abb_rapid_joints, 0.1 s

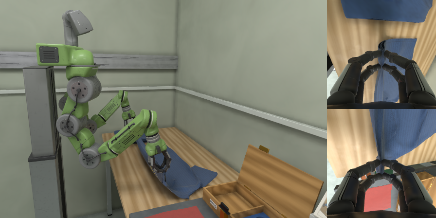R joints 23 -23 40 115 116 160 89, 399 -300 155, 28 0 -96, 96 2 28, 0, tips 18 -9 145, 18 7 144, -18 8 145, -18 -7 144. L joints 25 -34 54 108 127 148 -80, 388 308 154, 28 0 -96, 96 2 28, 2, tips 18 11 146, 18 -7 144, -18 -8 144, -18 9 145. Torso joints 736. Base. Camera 84 -1196 650, 32 92 -22, 94 -33 2
T_ROB_R: MoveAbsJ [22.7,-23.0,40.1,115.4,116.5,160.2,89.4], vmax, fine, tool0;
T_ROB_R: g_MoveTo 0.1;
T_ROB_R: Set_thumb [18.3,-9.0,145.1];
T_ROB_R: Set_index [18.4,7.1,144.3];
T_ROB_R: Set_middle [-18.4,7.9,144.8];
T_ROB_R: Set_ring [-18.4,-6.8,143.9];
T_ROB_L: MoveAbsJ [25.1,-34.0,54.0,107.9,127.4,147.9,-80.1], vmax, fine, tool0;
T_ROB_L: g_MoveTo 2.1;
T_ROB_L: Set_thumb [17.9,11.4,145.6];
T_ROB_L: Set_index [18.4,-6.8,143.8];
T_ROB_L: Set_middle [-18.4,-7.8,144.3];
T_ROB_L: Set_ring [-18.4,9.4,145.1];
Set_torso [735.8];
Set_base [0.0,0.0,0.0];

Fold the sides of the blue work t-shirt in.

T_ROB_R: MoveAbsJ [23.8,-25.2,34.8,119.0,118.3,156.8,90.4], vmax, fine, tool0;
T_ROB_R: g_MoveTo 0.0;
T_ROB_R: Set_thumb [18.3,12.3,133.0];
T_ROB_R: Set_index [18.4,-22.0,125.9];
T_ROB_R: Set_middle [-18.4,-22.2,125.5];
T_ROB_R: Set_ring [-18.4,23.2,124.9];
T_ROB_L: MoveAbsJ [26.4,-37.1,50.7,110.0,128.2,145.2,-80.2], vmax, fine, tool0;
T_ROB_L: g_MoveTo 0.0;
T_ROB_L: Set_thumb [18.5,-11.1,132.7];
T_ROB_L: Set_index [18.4,21.4,126.5];
T_ROB_L: Set_middle [-18.4,21.8,125.7];
T_ROB_L: Set_ring [-18.4,-21.8,125.2];
Set_base [0.0,-0.1,0.0];
